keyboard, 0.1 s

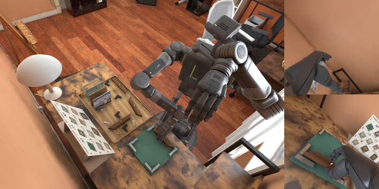R 232 1081 446, 2 100 0, -76 2 -65, 24, tips 15 27 124, 23 65 125, 6 65 125, -10 43 56, -22 42 51. L 186 435 266, -33 81 -49, 45 59 67, 96, tips 15 12 123, 21 -106 124, 4 -106 125, -13 -107 122, -28 -104 102. Base. Camera 1145, 7 81 59, 100 -8 0

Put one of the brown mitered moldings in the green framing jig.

R> f5 x15
